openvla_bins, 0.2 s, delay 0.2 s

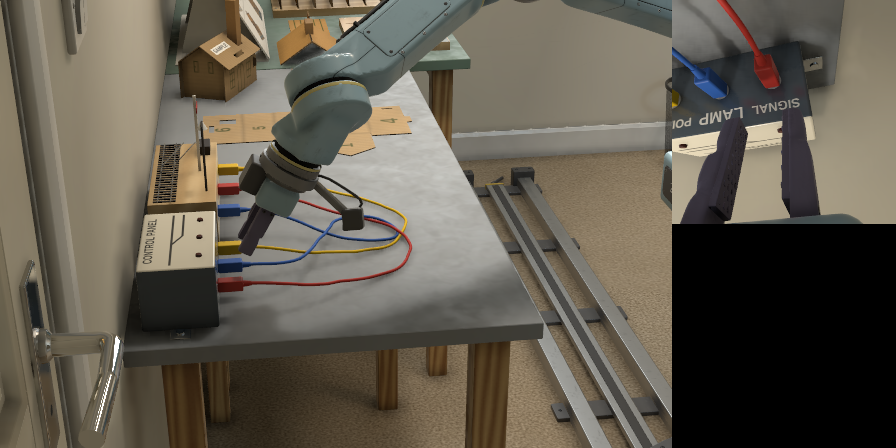R -100 20 1284, -47 82 32, 9 41 -91, 26. Camera 651, -2 -91 -42

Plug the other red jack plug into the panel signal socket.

141 116 124 129 128 127 255
